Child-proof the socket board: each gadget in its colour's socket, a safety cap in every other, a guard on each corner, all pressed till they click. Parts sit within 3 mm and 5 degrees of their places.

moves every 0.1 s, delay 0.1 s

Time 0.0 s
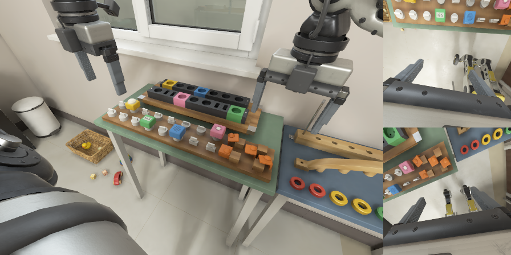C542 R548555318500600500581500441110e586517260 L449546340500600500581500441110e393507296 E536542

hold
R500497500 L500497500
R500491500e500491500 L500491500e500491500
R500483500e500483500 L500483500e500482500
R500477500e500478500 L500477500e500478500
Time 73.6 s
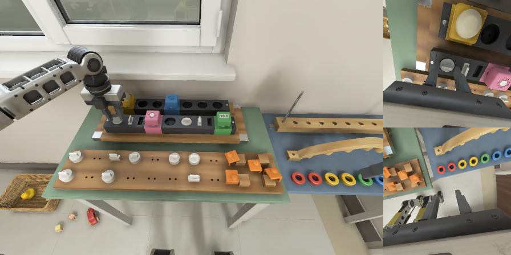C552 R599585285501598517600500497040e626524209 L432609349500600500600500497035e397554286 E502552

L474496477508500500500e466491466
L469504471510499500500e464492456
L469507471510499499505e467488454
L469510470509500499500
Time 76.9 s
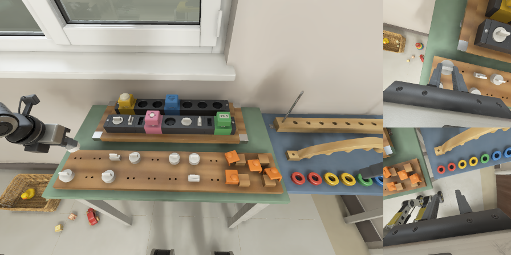C552 R599585285501598517600500497040e626524210 L404608323500594534600501498025e370532244 E502552

L534483536
L535485537
L535485537e521522543
L535486537
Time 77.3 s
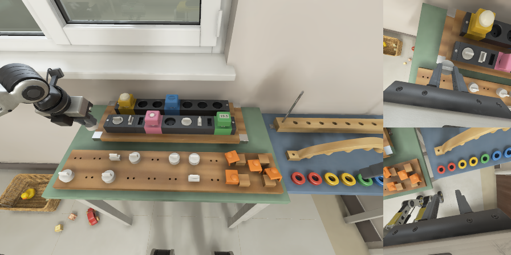C552 R599585285501598517600500497040e626524209 L419600339500594534600500498025e375544259 E502552

L536485537
L536485537
L536485536
L535486536
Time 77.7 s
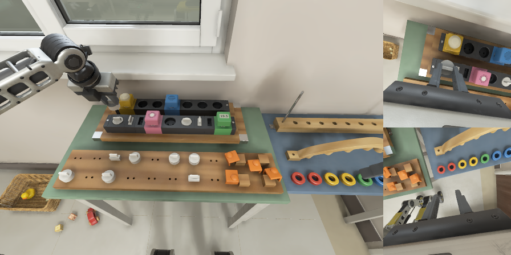C552 R599585285501598517600500497040e626524209 L435594355500594534600500498025e388551279 E502552

L534493535
L531507532
L523521524
L510532511
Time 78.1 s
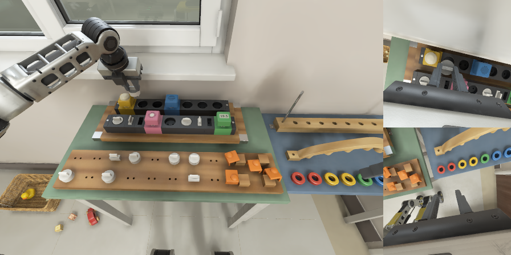C552 R599585285501598517600500497040e626524209 L449594370500594534600501498025e404552293 E502552

L501530502
L499518500e498503497
L500506500e498499499
hold
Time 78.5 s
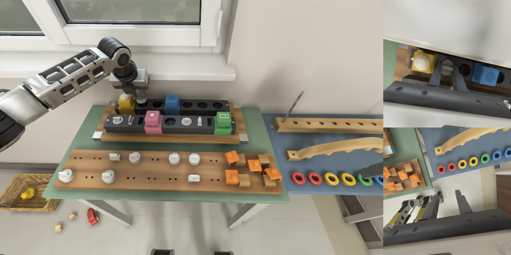C552 R599585285501598517600500497040e626524209 L451603372500594534600500498025e409555294 E502552

L499501499
hold
hold
hold
L500506500500501500500
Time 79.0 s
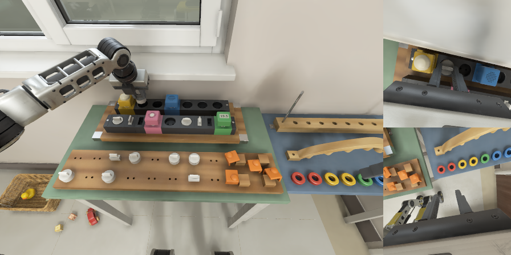C552 R599585285501598517600500497040e626524209 L451604372500594534600500498025e408555294 E502552

L500512500500501499500
L500516499
L500515500500500500500
L500515500
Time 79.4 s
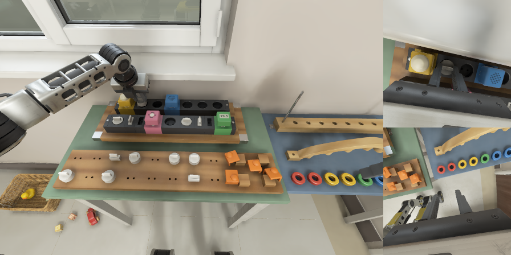C552 R599585285501598517600500497040e626524209 L451608371501594534600499497025e408557293 E502552

L500515500
L500516500
L500521500
L499523500
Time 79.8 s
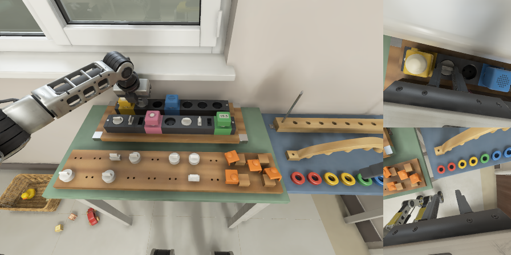C552 R599585286501598518600500497040e626524210 L451612372501594535600500497025e409559294 E502552

L499521499
L499510499
L499500499
L500497499
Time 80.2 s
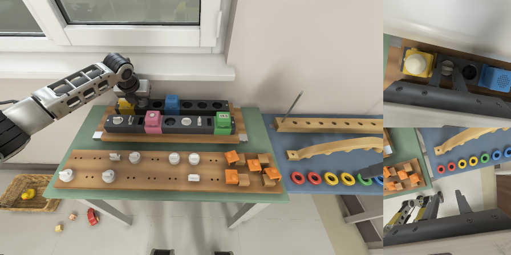C552 R599585286501598518600500497040e626524210 L451612372501593536600500497025e409559293 E502552

hold
L500497500
hold
L500497500500500500510
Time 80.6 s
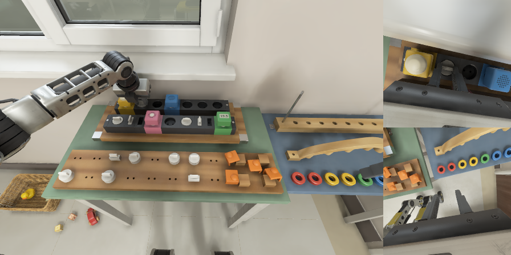C552 R599585285501598517600500497040e626524209 L451612371501594534600500497025e409559293 E502552

hold
L499497499499500500500
L499486498
L498475495499500500500
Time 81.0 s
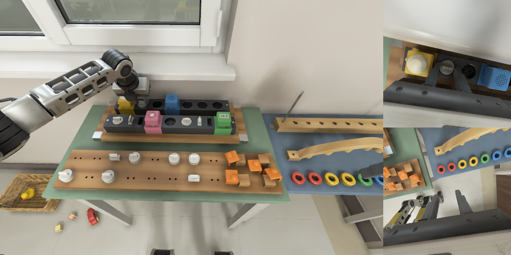C552 R599585285501598517600500497040e626524209 L450610371501594534600500497035e409559293 E502552

L494477479496500500500
L488487461492500500500e475492487
L484501452490500500500
L484512448490500500500
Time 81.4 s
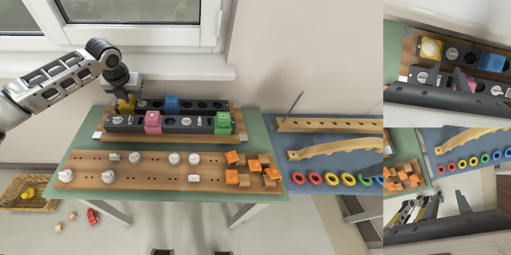C552 R599585285501598517600500497040e626524209 L447602360501596527600500497035e402555290 E502552

L484518446490499501500
L483518446489499501505
L484518447489500500500
L484518448489500500500
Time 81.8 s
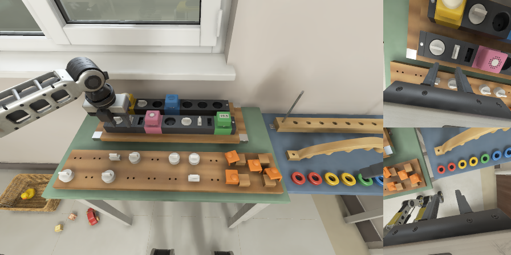C552 R599585285501598517600500497040e626524209 L439609337500599512600500498040e391556279 E502552

L486519455491500500500
L490518466493500500500
L495513481
L498507494498500500500
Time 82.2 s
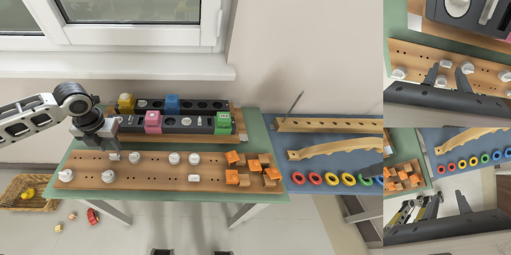C552 R599585285501598517600500497040e626524210 L434616319500600501600500498040e383555269 E502552

L500503500
L500501500
hold
L500500500
L500502500
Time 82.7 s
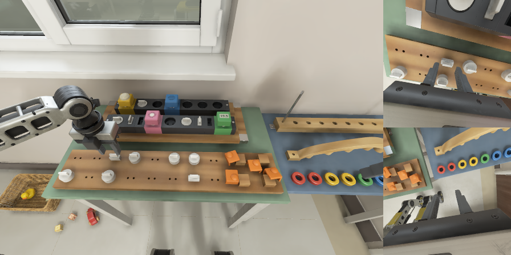C552 R599585285501598517600500497040e626524209 L434617318500600500600500498040e383555268 E502552

L500508500
L500514500
L500514500500501500500
L500510500
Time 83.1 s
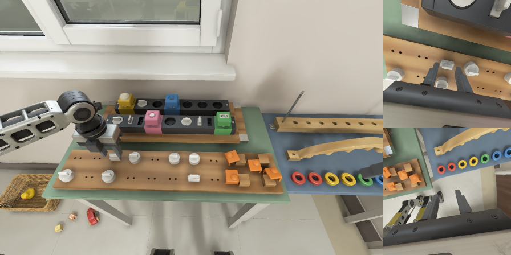C552 R599585285501598517600500497040e626524209 L434622318500600499600500497040e384556268 E502552

L500506500
L500502500500500500460
hold
L500500500
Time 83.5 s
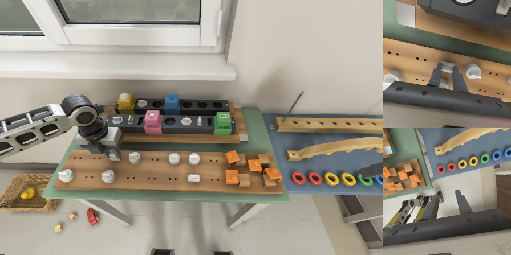C552 R599585285501598517600500497040e626524209 L434624318500600500600500497025e384557268 E502552

hold
L500498500
L501488500
L501477501e496489502
L502470505500497500500
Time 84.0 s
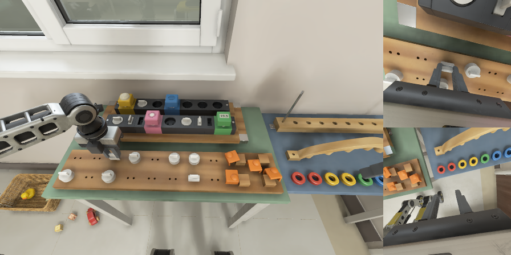C552 R599585285501598517600500497040e626524209 L434621318500600500600500497025e384557268 E502552

L506469509500493500500
L509475514500481500500
L511482518500468500500
L513487522500463500500
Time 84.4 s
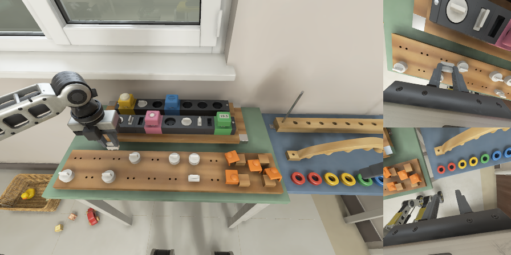C552 R599585285501598517600500497040e626524210 L436609322500600500599500512025e385554272 E502552

L515490524500462500500
L516490526500462500500
L516491526500462500500
L516490526501462500500e522501521
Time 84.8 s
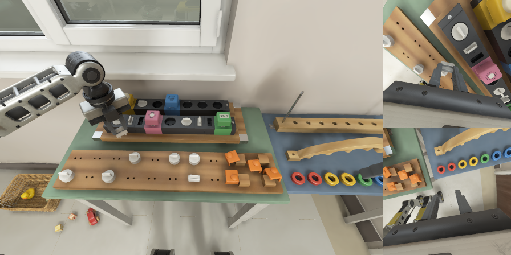C552 R599585285501598517600500497040e626524210 L443604333500600500577500564025e393557281 E502552

L516491525501462501500
L515493524500462501500
L514497521500464500500
L510505516501475500500
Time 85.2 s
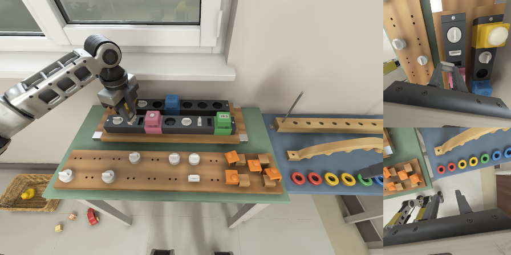C552 R599585285501598517600500497040e626524210 L450600344500600499528501596025e404558290 E502552

L506512511501487500500
L503512505500494500500
L501507501
L500503500
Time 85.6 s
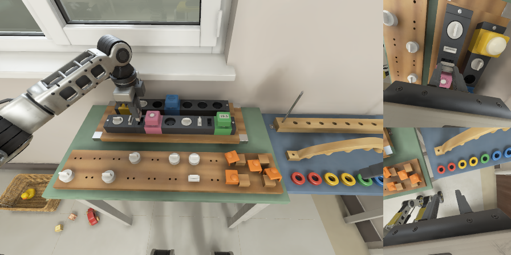C552 R599585285501598517600500497040e626524210 L453604349500600500502500600025e410560293 E502552

hold
hold
hold
L500506500
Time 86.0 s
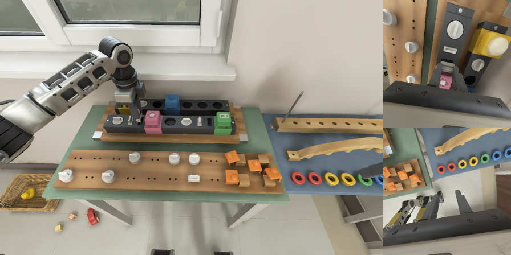C552 R599585285501598517600500497040e626524209 L453605349500600500502500600025e410561292 E502552

L500512500500501500500
L500515500
L500515500
L500515500
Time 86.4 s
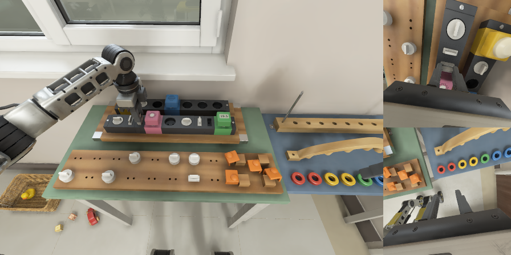C552 R599585285501598517600500497040e626524209 L453610349500600500503500600025e410562292 E502552

L500515500
L500515500
L500519500
L500521500500500500500
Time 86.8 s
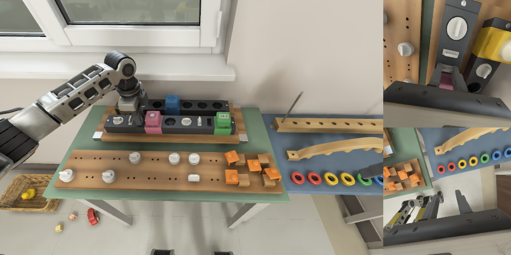C551 R599585286501598518600500497040e626524210 L453613350500600500503500600025e411564292 E502552

L500518500
L500508500
L500499500e496497501
L500497500
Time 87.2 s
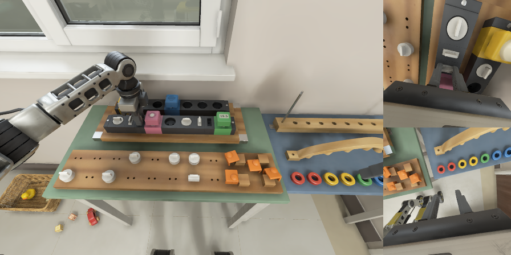C552 R599585285501598517600500497040e626524210 L453613349500600500503500600025e411564291 E502552

hold
hold
hold
L500497500500500500510
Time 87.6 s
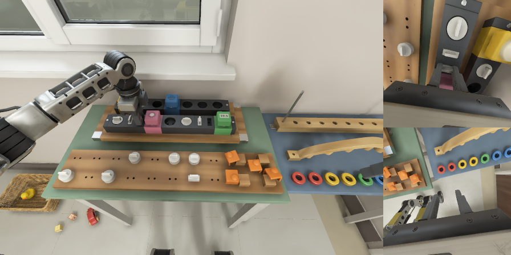C552 R599584285501598517600500497040e626524209 L453613349500600500503500600025e410563291 E502552

hold
hold
hold
L499499500
L499489498
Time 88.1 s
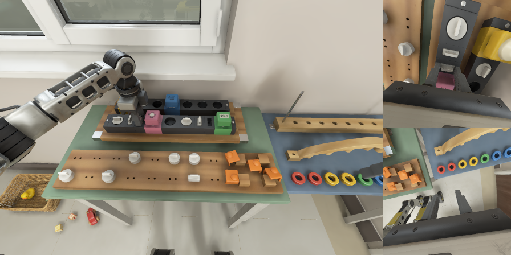C552 R599585285501598517600500497040e626524209 L453612349500600500503500600035e410563291 E502552

L498481495500502500500
L495485486500513500500
L490493475500525500500
L486502467500533500500
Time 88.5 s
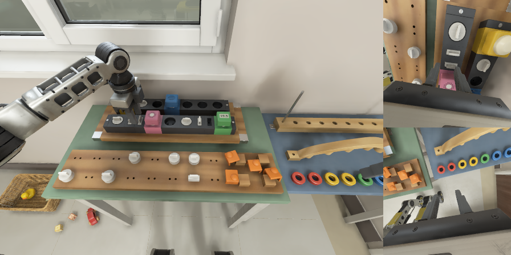C552 R599585285501598517600500497040e626524209 L451606344500600500517500599035e407561290 E502552

L484507462499536500505
L484509460499537500500
L484509460499537500500
L484509461500537500500e472487472
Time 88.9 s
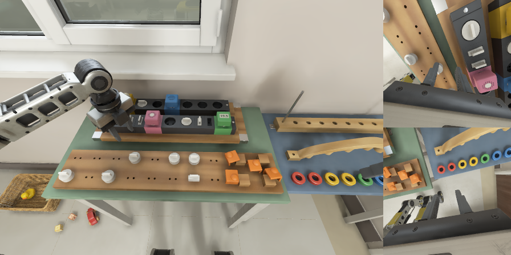C552 R599585285501598517600500497040e626524209 L444609328500600500566500575040e394560279 E502552

L484509461500537500500
L484509461499537500500
L485509462499536500500
L487511468499531500500
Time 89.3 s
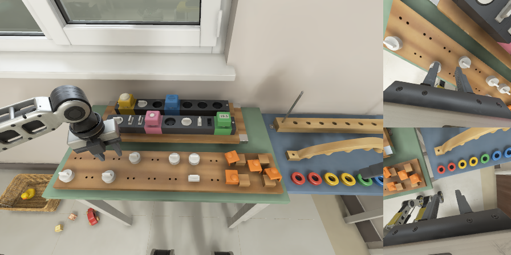C552 R599585285501598517600500497040e626524210 L437613310500600500596500527040e382554267 E502552

L490513475499524500500
L494510487500513500500
L498506496
hold
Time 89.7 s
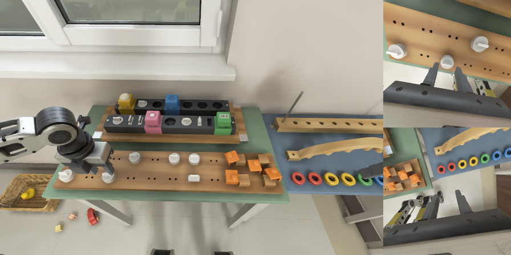C552 R599585285501598517600500497040e626524210 L433617301500600500600500498040e377550258 E502552

hold
hold
L500508500
L500515500
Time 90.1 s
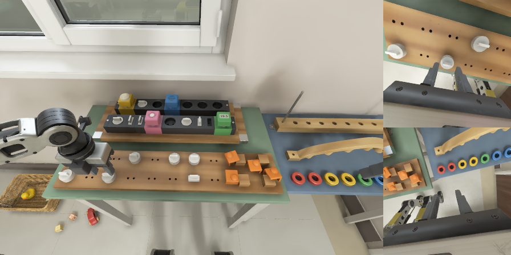C552 R599585285501598517600500497040e626524210 L433618301500600500600500498040e377550258 E502552

L500515500
L500510500
L500506500
hold
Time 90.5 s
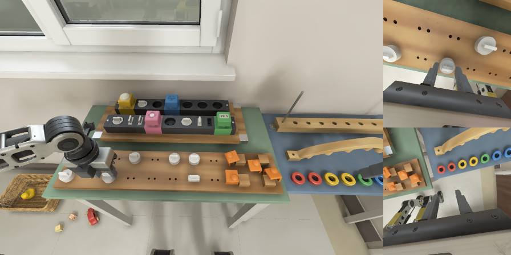C552 R599585285501598517600500497040e626524210 L433624301500600500600500498040e378552258 E502552

hold
L500500500500500500460
hold
hold
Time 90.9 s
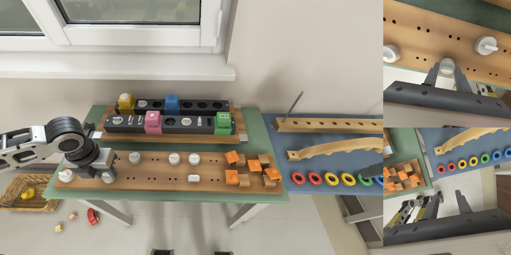C552 R599585285501598517600500497040e626524210 L433624301500600500600500498025e378553258 E502552

hold
L500498500
L500488500
L502476502
L509469510
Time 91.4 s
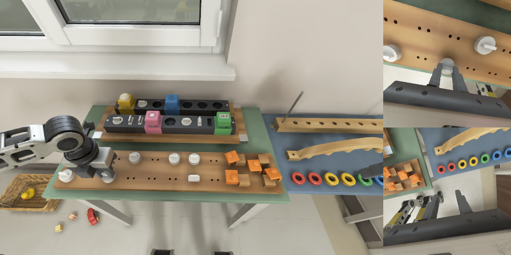C552 R599585285501598517600500497040e626524209 L434622301500600500600500498025e378552258 E502552

L518467519
L526472526
L530479531
L532483533e528509539
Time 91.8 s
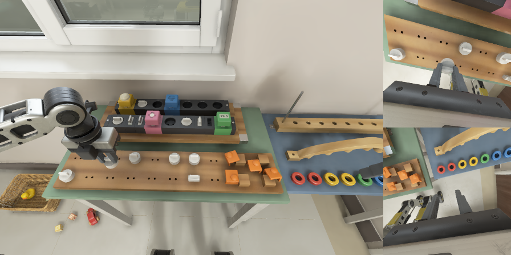C552 R599585285501598517600500497040e626524210 L441609309500600500600500498025e382554267 E502552

L533484533
L532484533
L532483533
L532483533
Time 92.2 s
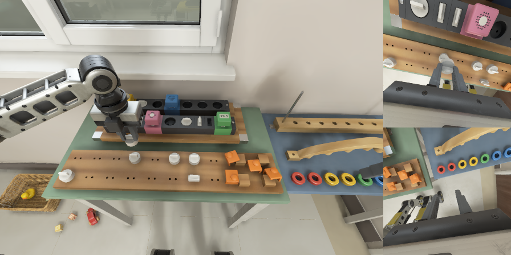C552 R599585285501598517600500497040e626524209 L455601323500600499600500498025e396557284 E502552

L533484532
L533484532e534482529
L532486532e534479526
L529499530e533490518
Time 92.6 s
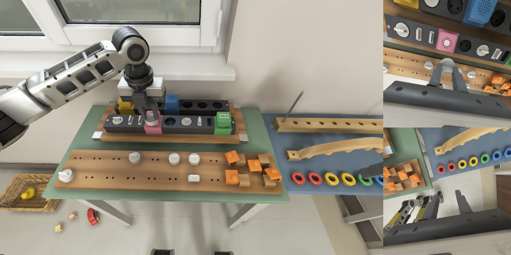C552 R599585285501598517600500497040e626524209 L470593338500600499600500498025e412552298 E502552

L524516524
L514528514
L504531505
L500522500
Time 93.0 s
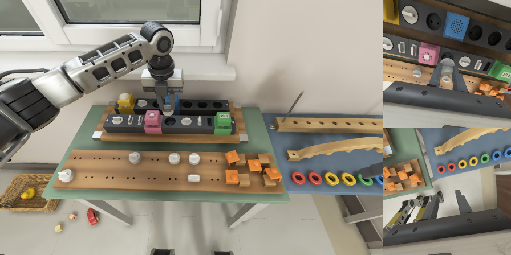C552 R599585285501598517600500497040e626524209 L480598348500600499600500498025e425551303 E502552

L500510500
L500504500500501500500
hold
hold
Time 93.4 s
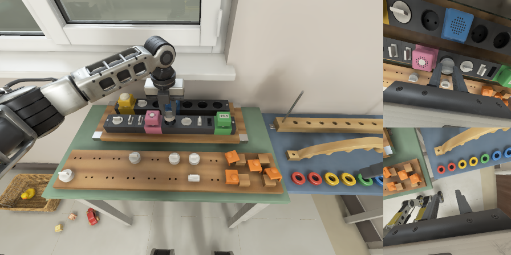C552 R599585285501598517600500497040e626524209 L480604348500600500600500498025e425554302 E502552

hold
L499507499
L499514499
L499516500
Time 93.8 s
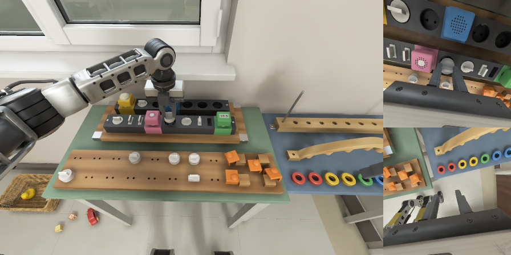C552 R599585285501598517600500497040e626524209 L480606348500600500600500497025e425554302 E502552

L500515500
L501515500
L500516500
L500515500
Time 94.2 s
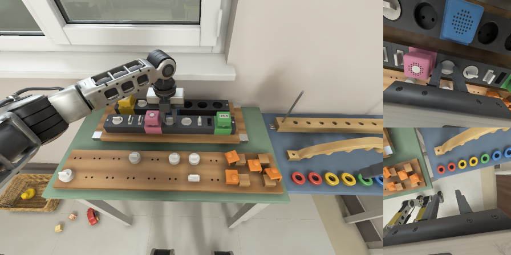C552 R599585285501598517600500497040e626524210 L480612348500600500600500498025e426557301 E502552

L499521499
L499522499
L499519500
L499510499
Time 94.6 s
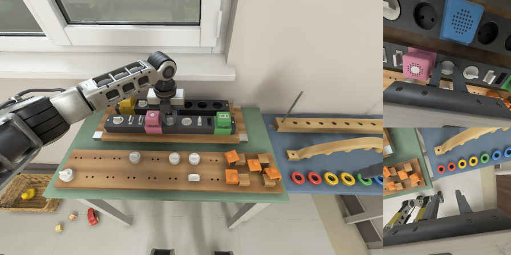C551 R599585286501598518600500497040e626524211 L480613349500600501600500497025e426558302 E502552

L499500499
L500498499
hold
L500498500
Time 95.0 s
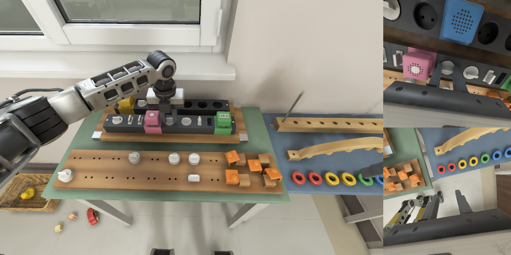C552 R599585285501599517600500497040e626524209 L480613348500600501600500497025e425558300 E502552

hold
L500498500499500500510
hold
hold
hold
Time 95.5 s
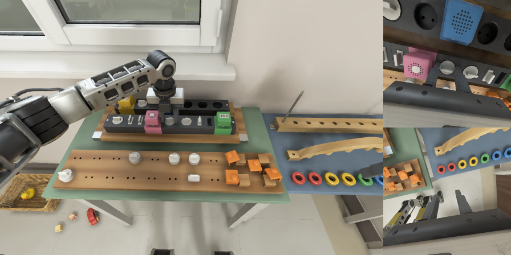C552 R599585285501598517600500497040e626524210 L480612348500600500600500498035e426558301 E502552

L500498499500500500500
L500487500
L498475499e494487503
L492469492503500500500
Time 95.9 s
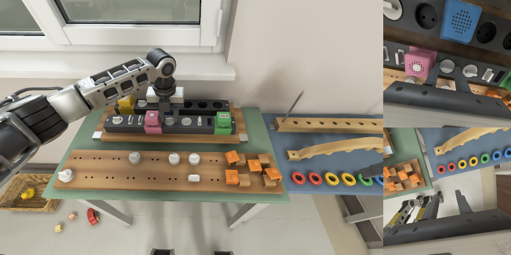C552 R599585285501598517600500497040e626524209 L480610348500600500600500497035e425557301 E502552

L484472483505500500500
L475490475508499500500
L470510470510499500505
L469520467510500500500
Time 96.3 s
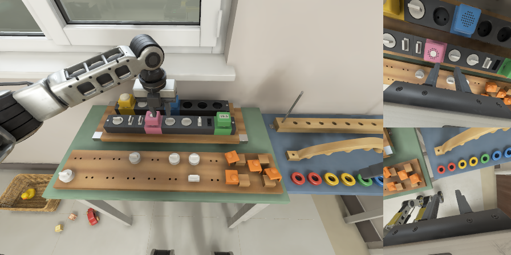C552 R599585285501598517600500497040e626524210 L473600341500600508600500498035e413554298 E502552

L469520467510500500500
L469520468511500500500
L469520468510500500500
L475520473508500499500
